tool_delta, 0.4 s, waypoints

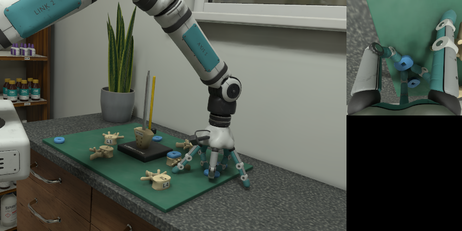R 151 376 861, -1 100 0, 17 0 98, 32, tips 0 -24 133, 102 -33 138, 14 19 132, -15 20 132, -98 -32 141. Base. Camera 391, 3 24 97, 99 -10 0

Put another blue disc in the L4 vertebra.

R506493479500499509486t500503498i499500500m498497498r502497498l503501501 B500500500
